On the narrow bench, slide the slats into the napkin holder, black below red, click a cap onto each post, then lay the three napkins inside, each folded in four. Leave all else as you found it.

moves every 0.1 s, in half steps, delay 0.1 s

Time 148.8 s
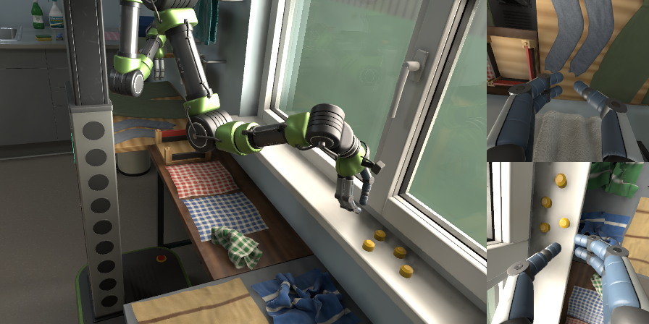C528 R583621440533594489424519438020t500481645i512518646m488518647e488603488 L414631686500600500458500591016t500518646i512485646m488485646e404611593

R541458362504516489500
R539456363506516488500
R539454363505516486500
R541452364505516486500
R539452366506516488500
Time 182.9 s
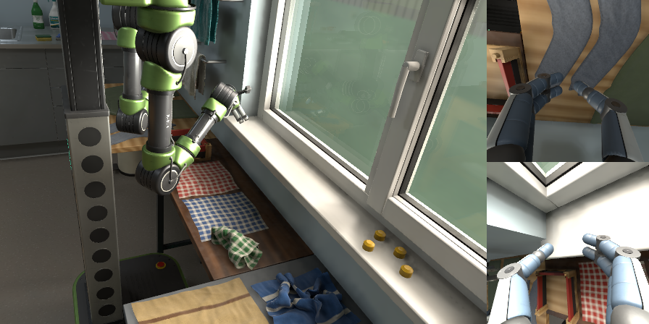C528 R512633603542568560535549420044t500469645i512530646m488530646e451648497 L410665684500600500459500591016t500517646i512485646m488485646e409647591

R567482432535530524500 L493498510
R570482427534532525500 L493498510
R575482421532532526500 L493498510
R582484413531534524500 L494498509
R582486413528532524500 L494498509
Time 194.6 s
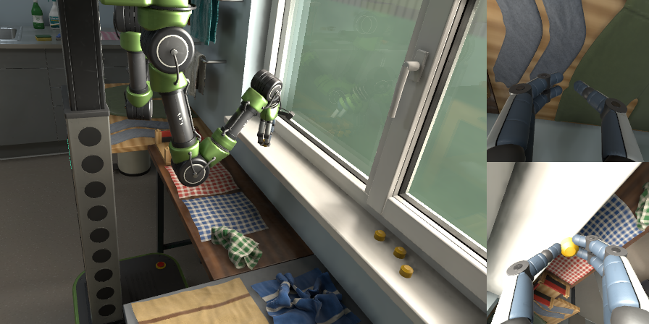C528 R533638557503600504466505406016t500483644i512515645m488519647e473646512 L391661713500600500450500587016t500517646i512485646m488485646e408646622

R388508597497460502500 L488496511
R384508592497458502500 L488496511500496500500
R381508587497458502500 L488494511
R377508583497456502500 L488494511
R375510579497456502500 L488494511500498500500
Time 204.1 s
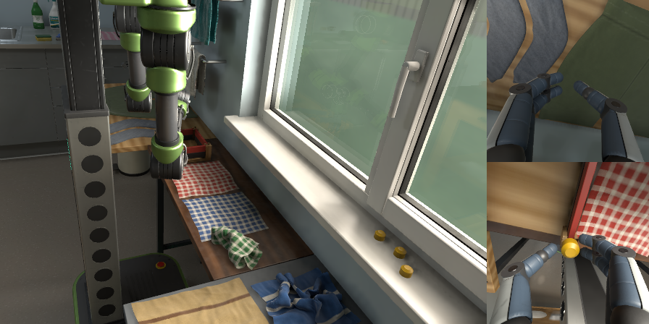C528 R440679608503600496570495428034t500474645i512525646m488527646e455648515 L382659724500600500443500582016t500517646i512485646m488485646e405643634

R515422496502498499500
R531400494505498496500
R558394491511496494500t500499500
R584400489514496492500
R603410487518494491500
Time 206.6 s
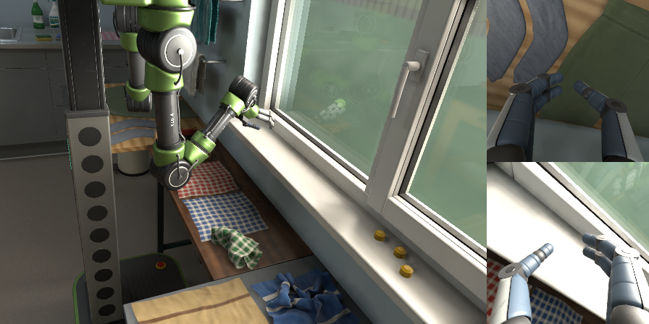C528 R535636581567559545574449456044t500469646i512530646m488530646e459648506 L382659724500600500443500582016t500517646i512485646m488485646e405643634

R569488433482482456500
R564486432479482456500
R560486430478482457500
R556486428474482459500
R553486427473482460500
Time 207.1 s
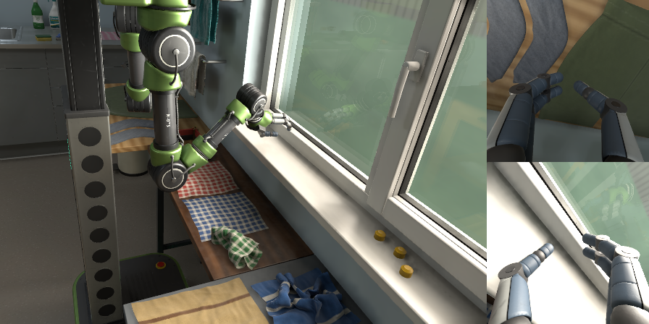C528 R549633569577543548560425472044t500469646i512530646m488530646e457648504 L382659724500600499443500582016t500517646i512485646m488485646e405643634

R551486424471482464500
R545486426470482467500
R531490444478488477500
R518494467
R505496486495498494500
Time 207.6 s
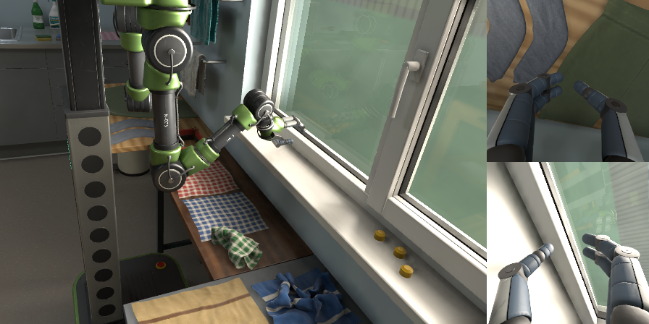C528 R559631555579533551542409494044t500469646i512530646m488530646e457648504 L382659724500600500443500582016t500517646i512485646m488485646e405643634

hold
hold
hold
R512496473488494491500
R526492448477488482500
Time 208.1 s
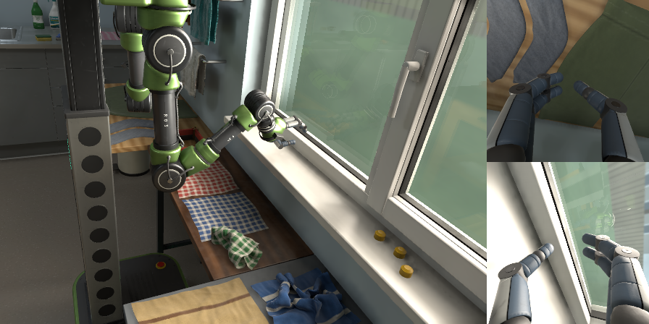C528 R560630554580532551539408497044t500469646i512530646m488530646e457648504 L382659724500600500443500582016t500517646i512485646m488485646e405643634

R536490425468484477500
R539490416464482475500
R537490410460482477500
R537492407459482478500
R535494404456482481500
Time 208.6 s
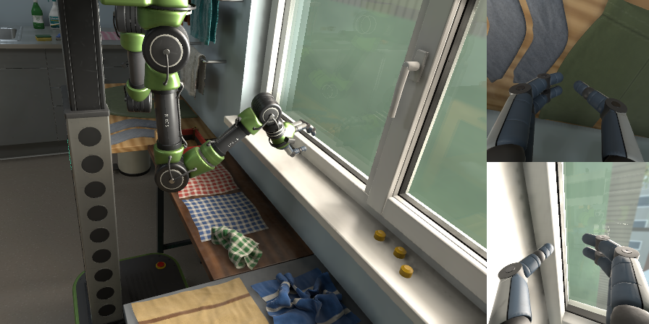C528 R567628540579532553524405521044t500469646i512530646m488530646e461648504 L382659724500600500443500582016t500517646i512485646m488485646e405643634

R534496399455482484500
R533498395453482488500
R534498392453482490500
R535498386452484493500
R535500381452484496500
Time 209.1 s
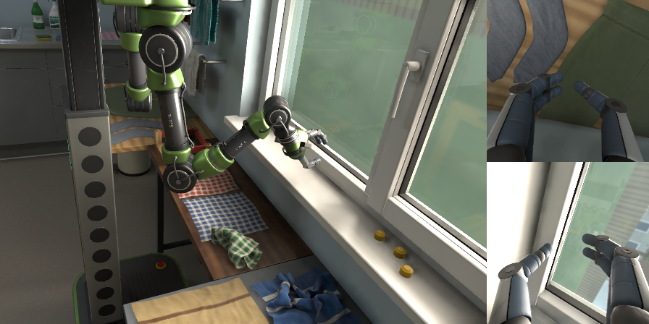C528 R574628520575540552510415551044t500469646i512530646m488530646e468648503 L382659724500600500443500582016t500517646i512485646m488485646e405643634

R533500375453484500500
R533502370452482503500
R535502366453482508500
R535502364454482509500
R535502364457484512500
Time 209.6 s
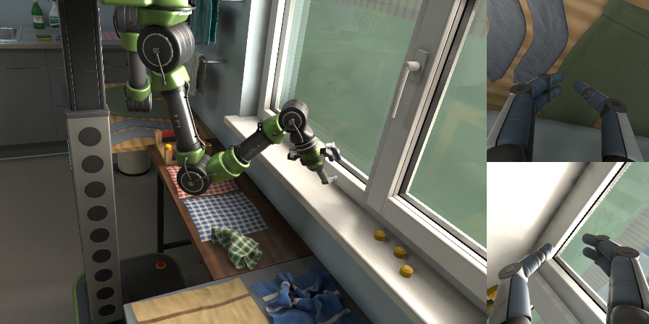C528 R582629496569556546502435576044t500469646i512530646m488530646e480645498 L382659723500600500443500582016t500517646i512485646m488485646e405643634

R535502364458484514500
R537502362459482518500
R537502362460482520500
R538504364461482522500
R538504364464480522500
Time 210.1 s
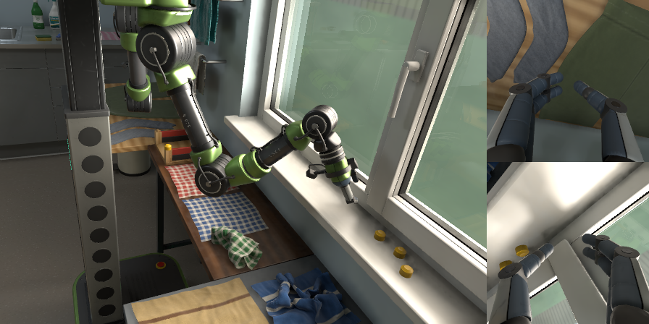C528 R589630469556575535497459591044t500469646i512530646m488530646e495639489 L382659723500600500443500582016t500517646i512485646m488485646e405643634

R542504366466480525500
R545504366466478528500
R547508372467476530500
R549510378467474530500
R549512388470474530500
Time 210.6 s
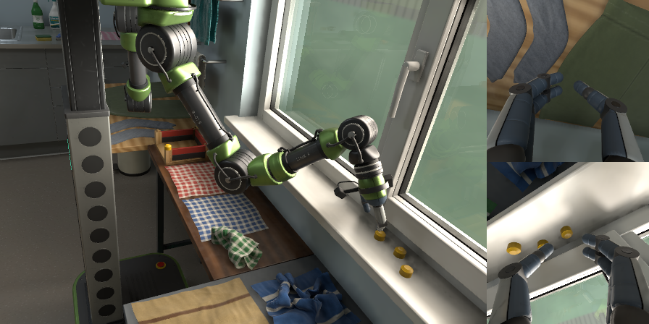C528 R598632443537590524488479597044t500469646i512530646m488530646e509628478 L382659723500600500443500582016t500517646i512485646m488485646e405643634

R550514400473472530500
R549518413474470532500
R548520424476470531500
R543522440479470528500
R540524453482472526500
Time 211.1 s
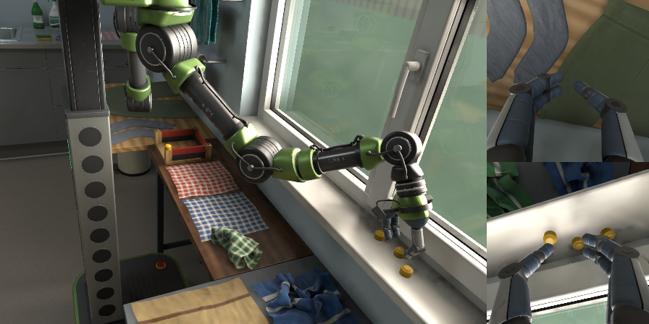C528 R607636424512598512471492595044t500469646i512530646m488530646e522612470 L382659723500600500443500582016t500517646i512485646m488485646e405643634

R532522469486476521500
R523516480489480516500
R513510490
R505502496495492504500
hold
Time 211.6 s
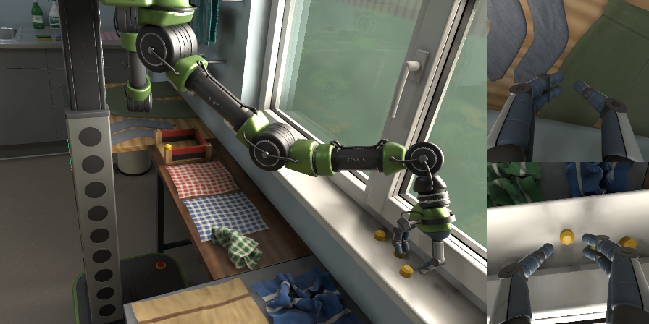C528 R613639418499600505459495591044t500469646i512530646m488530646e530601468 L382659723500600500443500582016t500517646i512485646m488485646e405643634

hold
hold
hold
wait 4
R496504501
R496512501500502500500
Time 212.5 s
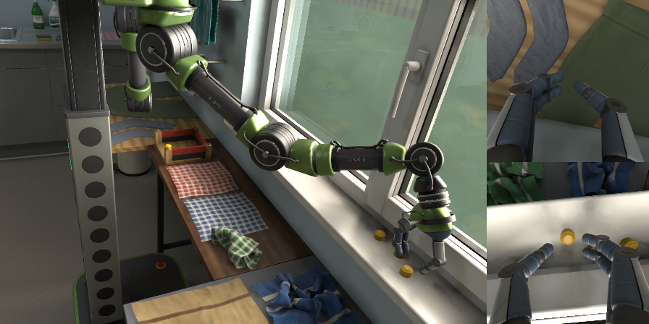C528 R613639418498600504458496590044t500469646i512530646m488530646e530601468 L382659723500600500443500582016t500517646i512485646m488485646e405643634

R494522499
R494528499
R493530498
R493530498
R493524498
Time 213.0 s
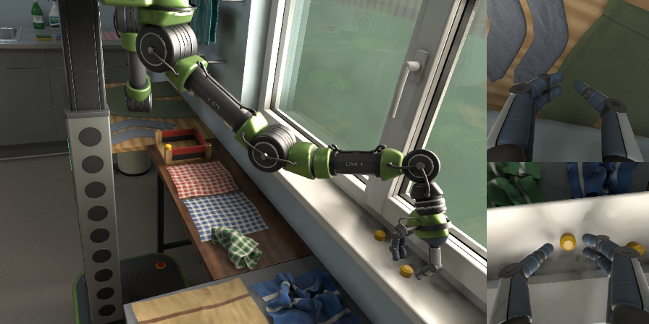C528 R612644418498600504458496591044t500469646i512530646m488530646e529602468 L382659723500600500443500582016t500517646i512485646m488485646e405643634

R494518499
hold
R497504500
hold
hold
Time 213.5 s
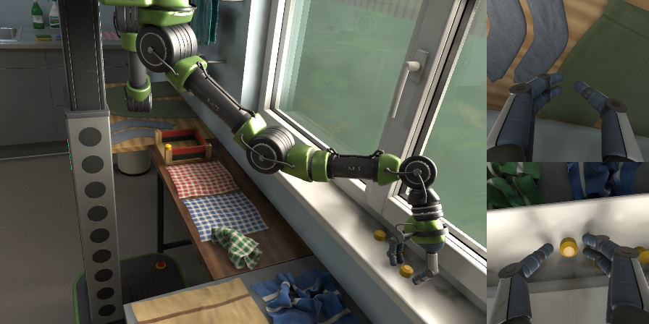C528 R612647418498600504458496591044t500469646i512530646m488530646e528604468 L382659723500600500443500582016t500517646i512485646m488485646e405643634

hold
Rt500504500i500496500m500496500
Rt500512500i500488500m500489500
Rt500512500m500489500
Rt500512500i500488500m500489500
Rt500506500i500495500m500490500
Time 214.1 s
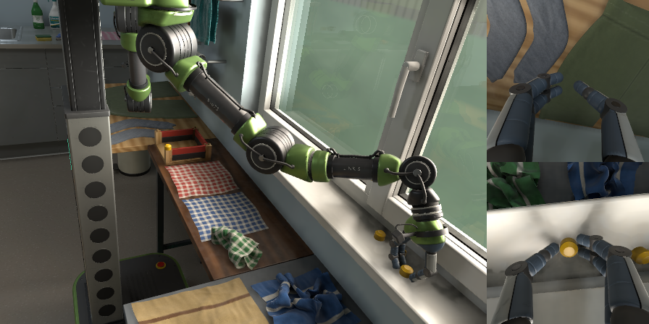C528 R612647417498600504458496591024t500479646i512520647m488521646e528604468 L382659723500600500443500582016t500517646i512485646m488485646e405643634

Rt500500499i500495500m500501500
Rt500508497i500496498m500495498
Rt500520491i500487495m500486494
Rt500529486i500480491m500478491
Rt500523489i500484493m500481492
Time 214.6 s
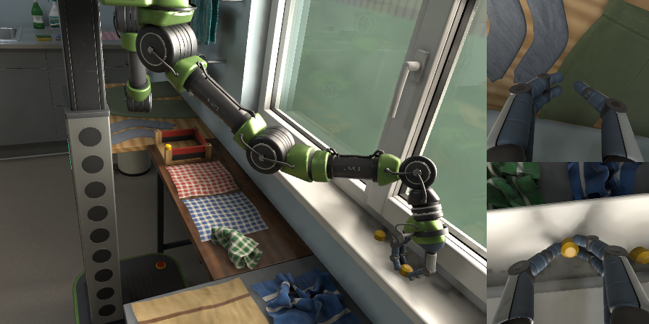C528 R612647417498600504458496591017t500484645i512516646m488520647e528604468 L382659723500600500443500582016t500517646i512485646m488485646e405643634

Rt500520491m500480492
Ri500484493
Rm500479492
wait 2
R498476501
R494454505
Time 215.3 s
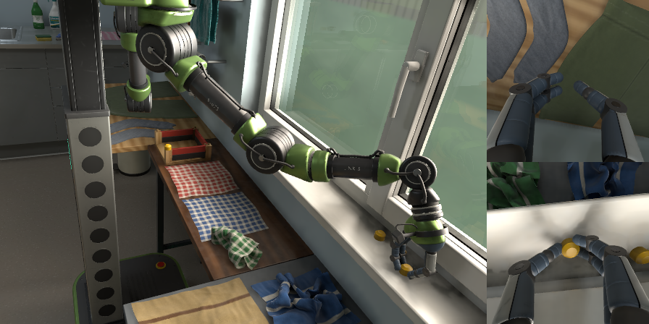C528 R612647417498600504458496591016t500485644i512516646m488520647e528604468 L382659723500600500443500582016t500517646i512485646m488485646e405643634

R470434520502492499500
R440430543502486496500
R411436562502478493500
R395446577502474493500t500522490i500481492m500477491
R392458589502470493500t500525488i500479491m500474489
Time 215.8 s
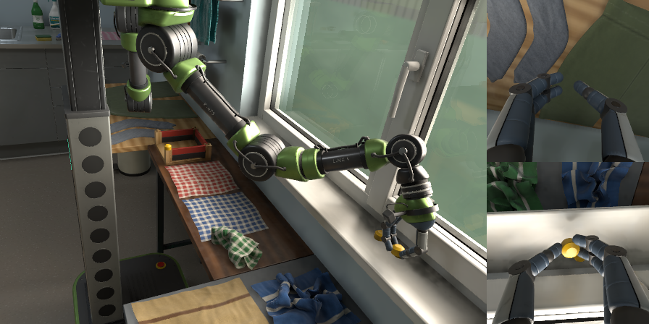C528 R603636424501600504452497588016t500485644i512516646m488520647e524611471 L382659723500600500443500582016t500517646i512485646m488485646e405643634

R397470600502470496500t500527485i500476488m500472487
R409484611500470497500i500477489
R417494620499470498500t500527486
R427502625497470500500
R433504631497472502500
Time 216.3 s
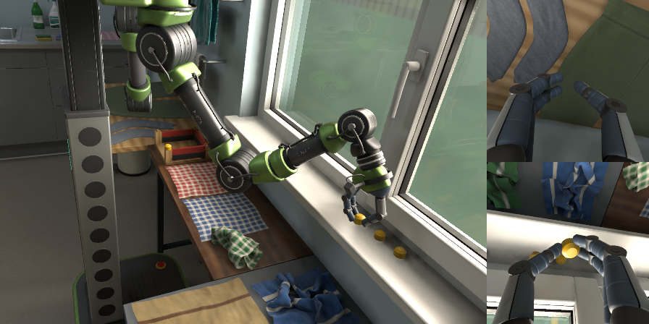C528 R585631444503600504435499576016t500485644i512515646m488520647e510627480 L382659723500600500443500582016t500517646i512485646m488485646e405643634

R440508633497474502500
R444510635497474502500
R447514635498474501500
R448514634498474501500
R449514636498476501500
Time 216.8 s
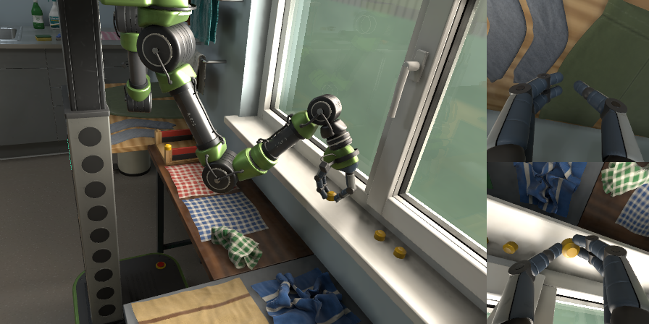C528 R573633470502600502423501563016t500485644i512515646m488520647e499637493 L382659723500600500443500582016t500517646i512485646m488485646e405643634

R451514634497476502500
R451514634497476502500
R451514634498474501500
R448512634497474500500
R447512633499474498500
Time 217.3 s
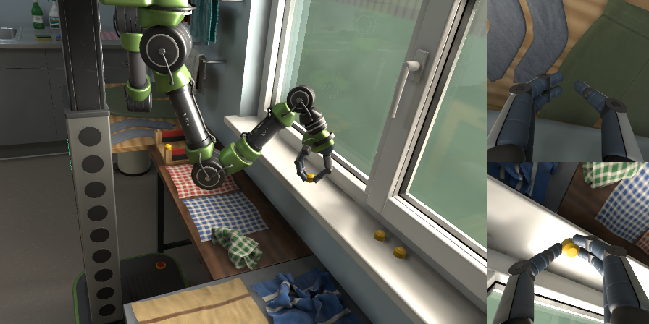C528 R564636497502600500413502549016t500485644i512515646m488520647e489642503 L382659723500600500443500582016t500517646i512485646m488485646e405643634

R444510632499472498500t500526487i500476488m500471486
R441510632499472498500
R437506630499470498500
R439506621500472500500
R452504586500480500500
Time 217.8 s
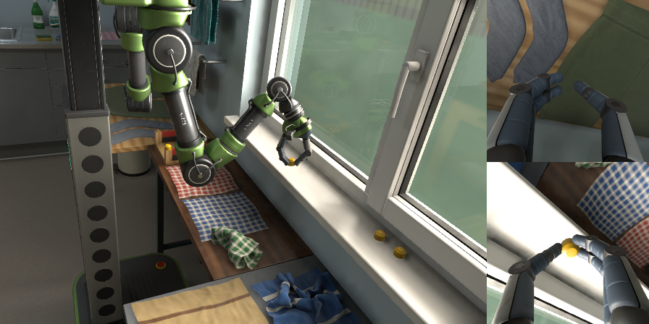C528 R552638523503600498405504532016t500485644i512515646m488520646e479645510 L382659724500600500443500582016t500517646i512485646m488485646e405643634

R473502548
hold
R497500502503498500500
hold
hold
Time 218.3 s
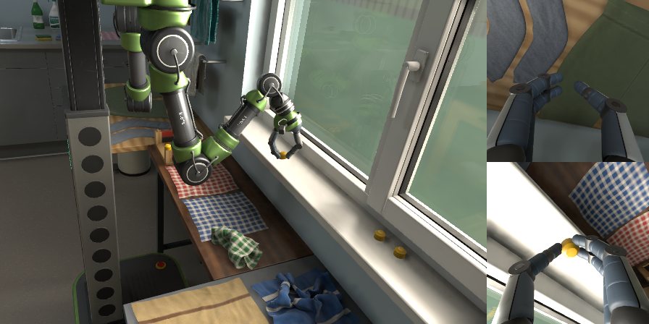C528 R548638532503600498403504525016t500485644i512515646m488520646e475646512 L382659724500600500443500582016t500517646i512485646m488485646e405643634

hold
hold
hold
R501500494
hold
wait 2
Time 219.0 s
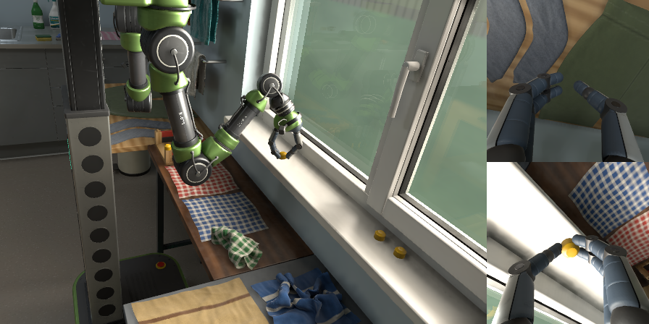C528 R548638532503600499403504525016t500485644i512515646m488520646e475646512 L382659724500600500443500582016t500517646i512485646m488485646e405643634

Rt500525488
hold
hold
R476500535500490500500
R454500572499480498500
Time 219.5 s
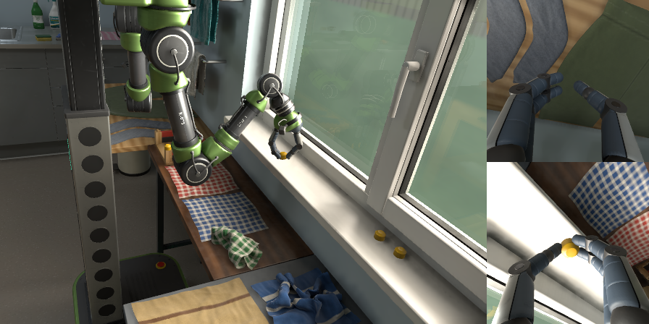C528 R548638532503600499403504525016t500484644i512515646m488520646e475646512 L382659724500600500443500582016t500517646i512485646m488485646e405643634

R431500605500470497500
R421500615502468496500
R417498615503466498500
R413500613504464499500
R410500610506464501500
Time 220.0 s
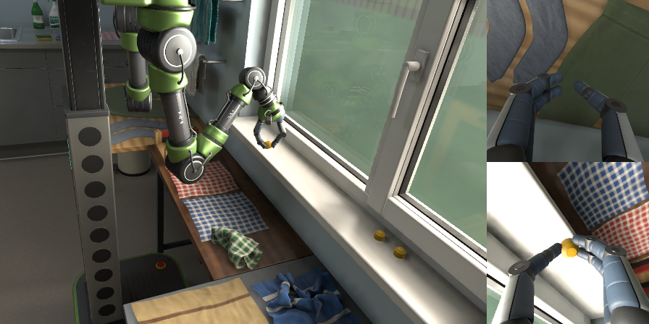C528 R535639552506600499400506506016t500484644i512515646m488520646e470647514 L382659724500600500443500582016t500517646i512485646m488485646e405643634

R406500608504462502500
R405502607504464502500
R402504606505462504500
R403508603505464504500
R403512603505464506500
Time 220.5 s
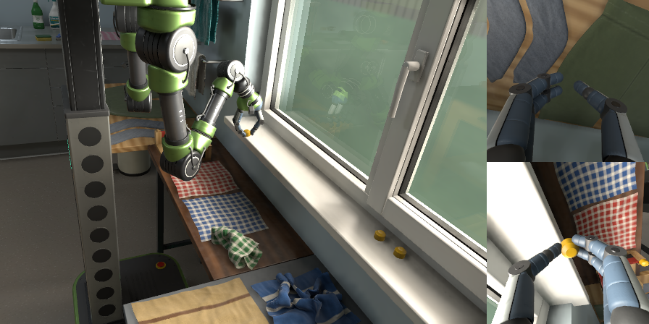C528 R516639573505600503402505481016t500484644i512515646m488520646e465647518 L382659724500600500443500582016t500517646i512485646m488485646e405643634

R403518603502466506500
R405524604502468506500
R405532604500470507500
R410540603500474507500
R411548602498476507500
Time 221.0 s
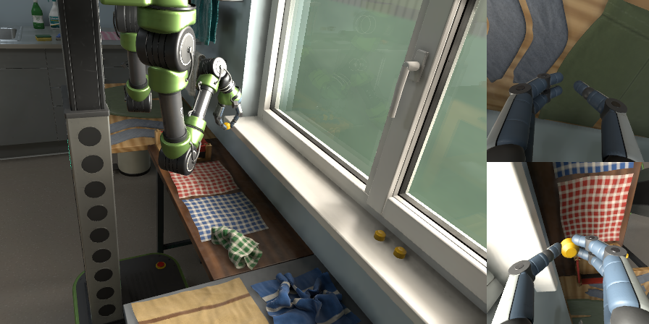C528 R498644594501600504408502460016t500484644i512515646m488520646e463646523 L382659724500600500443500582016t500517646i512485646m488485646e405643634

R413556598498478507500
R415566594496482505500i500477489m500471485
R418576587495484504500
R421584585495486504500
R430586580495488504500
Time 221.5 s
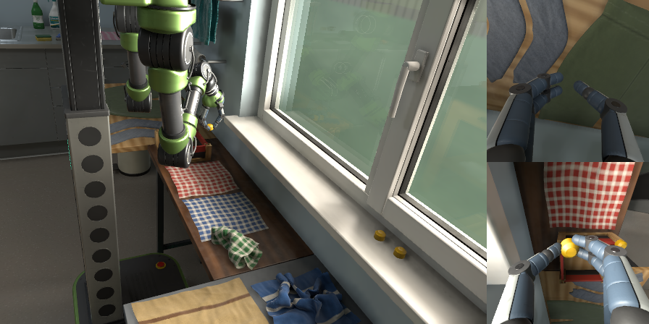C528 R481656613497600500415497448016t500484644i512515646m488519646e459644530 L382659724500600500443500582016t500517646i512485646m488485646e405643634

R467584570495490504500
R509576556
R539560536
R548542521
R536524508
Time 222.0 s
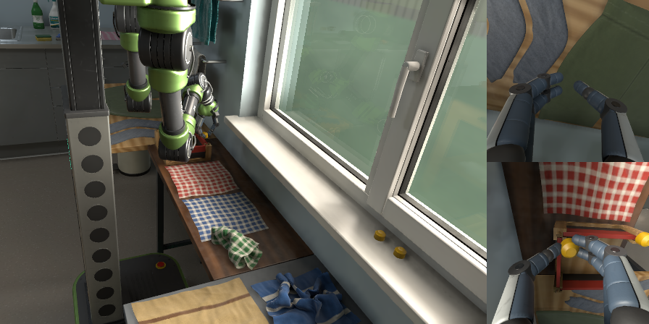C528 R478671625495600497418494444016t500484644i512515646m488519646e459643536 L382659724500600500443500582016t500517646i512485646m488485646e405643634

R521512502
hold
hold
hold
hold
R501500494498500501500
